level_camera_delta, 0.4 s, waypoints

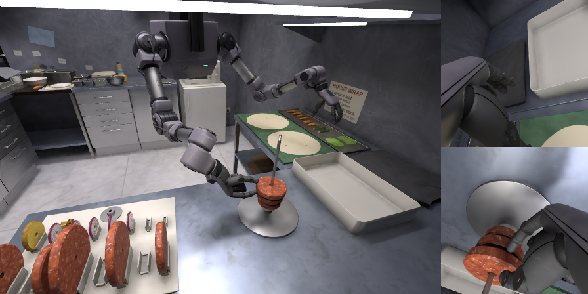R 116 456 535, 100 4 8, -4 100 8, 15, tips 15 27 124, 22 69 126, 5 45 63, -12 43 55, -28 40 50. L 525 383 970, 0 100 0, -63 0 78, 96, tips 15 12 123, 26 -105 124, 5 -106 125, -16 -106 122, -40 -102 103. Base. Camera 590, 0 50 87, 100 -1 0

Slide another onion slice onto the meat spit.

R463489498500500500499t500500500i500497500m500499506r500499505l501498506 L500500500 B500500500
